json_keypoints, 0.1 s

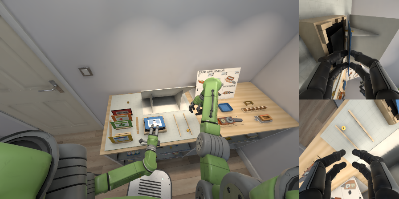R 541 -271 176, 0 0 -100, 46 89 0, 15, tips 18 -16 147, 18 15 146, -18 15 146, -18 -15 146. L 421 7 89, 98 -7 -19, 20 5 98, 2, tips 18 8 147, 18 -10 146, -18 -8 146, -18 7 147. Base. Head 7 51. Camera 108 9 789, 63 8 -77, 12 -99 0
{"right": {"points": [541.0, -271.4, 295.6, 532.5, -286.4, 175.6, 548.8, -255.5, 175.7], "thumb": [18.4, -15.5, 146.6], "index": [18.4, 15.5, 146.2], "middle": [-18.4, 15.1, 146.2], "ring": [-18.4, -15.1, 146.4]}, "left": {"points": [303.2, 15.3, 112.3, 422.9, 7.8, 100.0, 418.5, 6.6, 78.5], "thumb": [18.5, 8.4, 146.9], "index": [18.4, -9.6, 146.3], "middle": [-18.4, -8.2, 146.4], "ring": [-18.4, 7.1, 146.6]}, "base": [0.0, 0.0, 0.000], "head": [0.125, 0.882]}

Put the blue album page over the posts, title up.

{"right": {"points": [541.3, -271.2, 295.5, 532.6, -286.8, 175.5, 549.2, -255.0, 175.5], "thumb": [18.4, -15.6, 146.2], "index": [18.4, 15.8, 146.3], "middle": [-18.4, 15.8, 146.2], "ring": [-18.4, -15.6, 146.1]}, "left": {"points": [302.5, 14.9, 118.2, 421.5, 7.3, 100.5, 415.7, 5.9, 77.6], "thumb": [18.4, 9.4, 145.9], "index": [18.4, -11.6, 145.3], "middle": [-18.4, -10.2, 145.4], "ring": [-18.4, 8.2, 145.6]}, "base": [0.1, 0.1, 0.000]}
